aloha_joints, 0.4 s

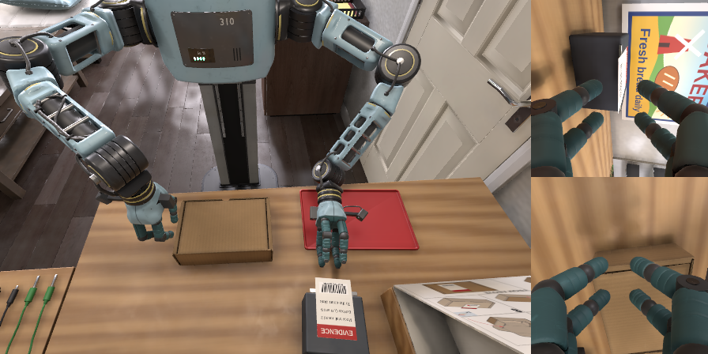R joints 97 28 -103 79 99 -81 -124, 541 -124 933, -2 2 -100, -99 12 2, 20, tips 19 -18 131, 19 18 131, -19 18 131, -19 -18 131. L joints 79 54 -124 98 -43 -51 -43, 621 251 882, 98 -14 -14, 14 -2 99, 32, tips 19 24 131, 19 -24 131, -19 -24 131, -19 24 131. Torso joints 681. Base. Camera 836 86 1478, -61 4 -79, 6 100 0
[1.373, 0.942, -2.157, 1.716, -0.756, -0.892, -0.750, 0.28, 0.019, 0.024, 0.131, 0.019, -0.024, 0.131, -0.019, -0.024, 0.131, -0.019, 0.024, 0.131, 1.691, 0.490, -1.795, 1.375, 1.735, -1.417, -2.161, 0.18, 0.019, -0.018, 0.131, 0.019, 0.018, 0.131, -0.019, 0.018, 0.131, -0.019, -0.018, 0.131, 0.681, 0.000, 0.000, 0.000]

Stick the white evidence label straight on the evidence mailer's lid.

[1.373, 0.939, -2.156, 1.713, -0.754, -0.892, -0.750, 0.28, 0.019, 0.025, 0.131, 0.019, -0.024, 0.131, -0.019, -0.024, 0.131, -0.019, 0.024, 0.131, 1.696, 0.488, -1.792, 1.385, 1.711, -1.426, -2.250, 0.17, 0.019, -0.018, 0.131, 0.019, 0.018, 0.131, -0.019, 0.018, 0.131, -0.019, -0.018, 0.131, 0.681, 0.000, 0.000, 0.000]
